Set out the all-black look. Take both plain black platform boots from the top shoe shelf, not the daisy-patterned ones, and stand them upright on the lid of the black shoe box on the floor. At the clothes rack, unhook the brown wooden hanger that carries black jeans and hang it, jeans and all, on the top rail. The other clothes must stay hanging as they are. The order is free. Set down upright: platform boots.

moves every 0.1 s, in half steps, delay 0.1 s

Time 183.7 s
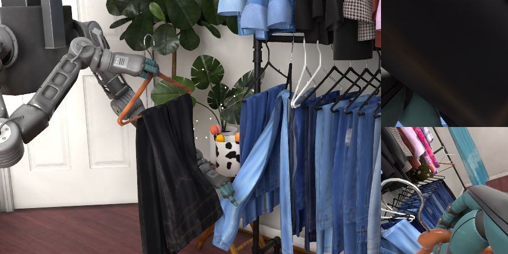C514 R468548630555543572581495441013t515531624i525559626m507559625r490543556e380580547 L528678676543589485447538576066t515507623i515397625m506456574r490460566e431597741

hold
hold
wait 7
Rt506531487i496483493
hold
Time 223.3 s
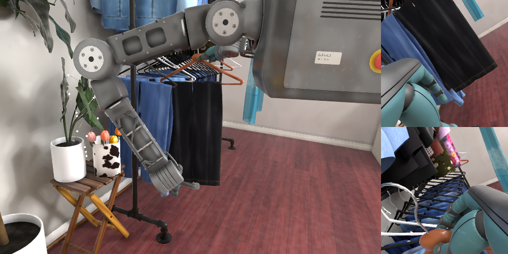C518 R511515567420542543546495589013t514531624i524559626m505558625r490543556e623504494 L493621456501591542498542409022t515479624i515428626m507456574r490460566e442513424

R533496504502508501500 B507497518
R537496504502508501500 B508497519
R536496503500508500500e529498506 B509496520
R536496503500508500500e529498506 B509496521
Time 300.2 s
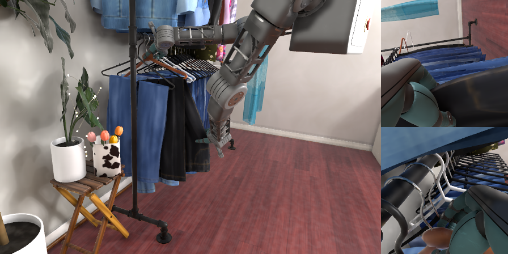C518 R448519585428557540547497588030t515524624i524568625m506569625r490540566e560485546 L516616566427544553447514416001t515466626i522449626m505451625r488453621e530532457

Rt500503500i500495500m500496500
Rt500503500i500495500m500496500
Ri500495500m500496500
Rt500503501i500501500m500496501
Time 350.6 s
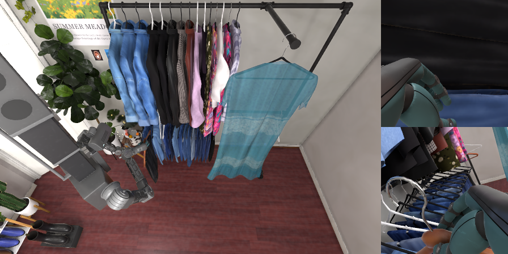C550 R390833486500545589600495502014t515531624i522561625m507560625r490543556e408851372 L349920519541564565409520537021t515471624i521435625m504436625r487435622e260817489

R496492495
R497492487
R499496483
R499496483
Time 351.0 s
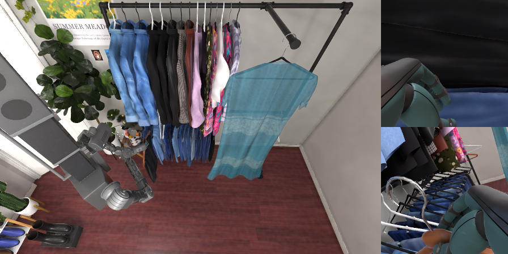C550 R389831484500545589600496502014t515531624i522561625m507560625r490543556e408852372 L349920519541564565409520537021t515471624i521435625m504436625r487435622e260817489

R499496483
R500496484t504530488i499485494m499489495
R500498487
R500496490
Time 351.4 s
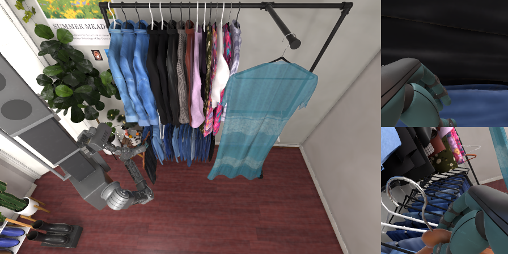C550 R389832481500545589600496502014t515531624i523561625m506560625r490543556e408853370 L349920519541564565409520537021t515471624i521435625m504436625r487435622e260817489

hold
hold
hold
hold
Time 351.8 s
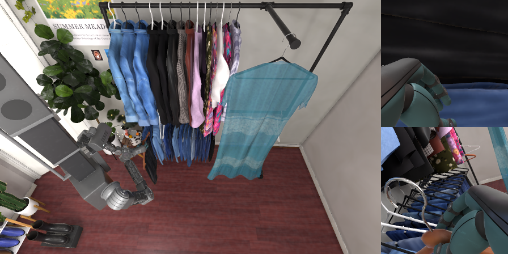C550 R389831480500545589600496502014t514531624i524561625m506560625r490543556e408853369 L349920519541564565409520537021t515471624i521435625m504436625r487435622e260817489

R501496494
R500496487
R500498480
R499498476e509502485
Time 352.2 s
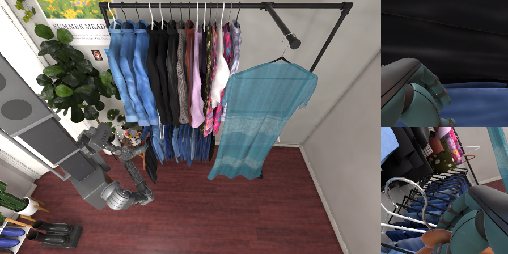C550 R389831478500545589600496502014t514531624i524561625m506560625r490543556e408853368 L349920519541564565409520537021t515471624i521435625m504436625r487435622e260817489

R497498474t506530487e510502484
R496496472
R496498472
R496496472
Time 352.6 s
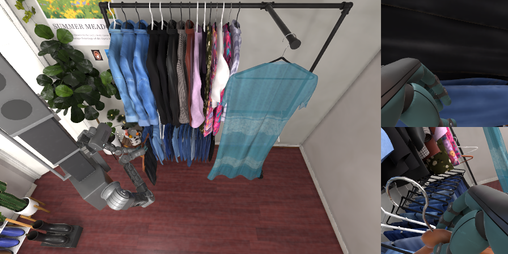C550 R388832472500545589600496502014t514532624i524561625m506560625r490543556e410854364 L349920519541564565409520537021t515471624i521435625m504436625r487435622e260817489

R499496473499500498500
R499496473
R497498474
R497498474
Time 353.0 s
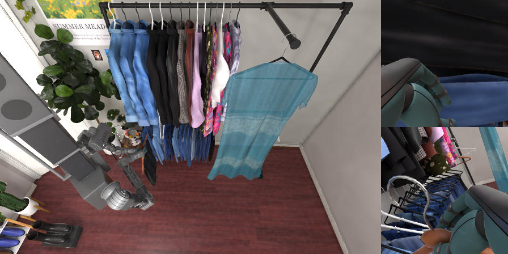C550 R388832467500546589600495502014t515532624i524561625m506560625r490543556e410855360 L349920519541564565409520537021t515471624i521435625m504436625r487435622e260817489

R499496473
R499496473e509500483
R498496478e510500487
R499498486
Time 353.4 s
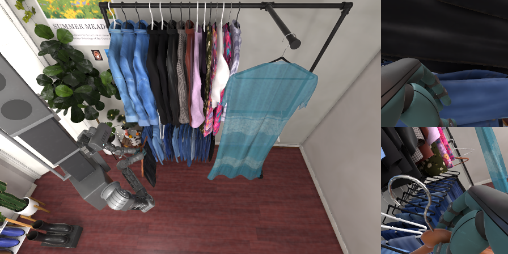C550 R387832461500546589600495502014t515532624i524561625m506560625r490543556e411855356 L349920519541564565409520537021t515471624i521435625m504436625r487435622e260817489

R498496491
R499496496
hold
hold
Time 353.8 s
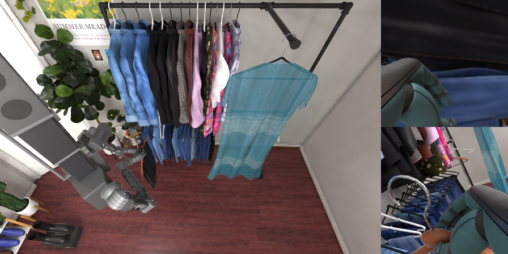C550 R387832460500546589600495502014t515532624i524561625m506560625r490543556e412855355 L349920519541564565409520537021t515471624i521435625m504436625r487435622e260817489

hold
hold
hold
hold
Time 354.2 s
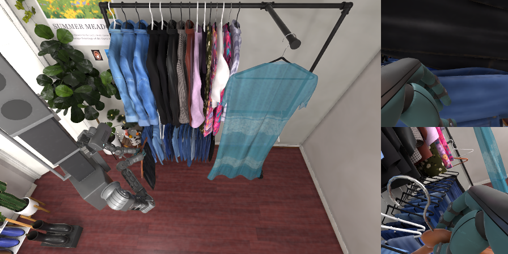C550 R387832460500546589600495502014t515532624i524561625m506560625r490543556e412855355 L349920519541564565409520537021t515471624i521435625m504436625r487435622e260817489

hold
hold
Rt506529488m499487494
hold
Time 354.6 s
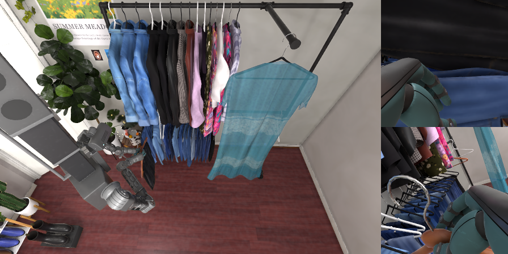C550 R387832460500546589600495502014t515532624i524561625m506560625r490543556e412855355 L349920519541564565409520537021t515471624i521435625m504436625r487435622e260817489

hold
hold
hold
hold
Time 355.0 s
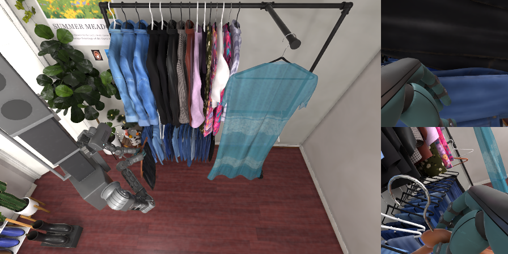C550 R387832460500546589600495502014t515532624i524561625m506560625r490543556e412855355 L349920519541564565409520537021t515471624i521435625m504436625r487435622e260817489

hold
hold
hold
hold
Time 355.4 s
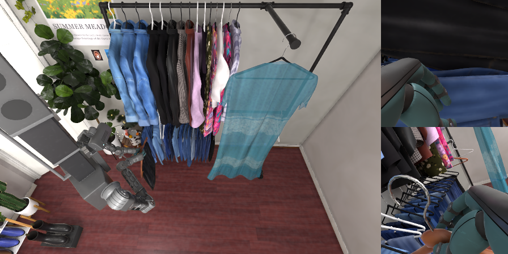C550 R387832460500546589600495502014t515532624i524561625m506560625r490543556e412855355 L349920519541564565409520537021t515471624i521435625m504436625r487435622e260817489

hold
hold
hold
hold
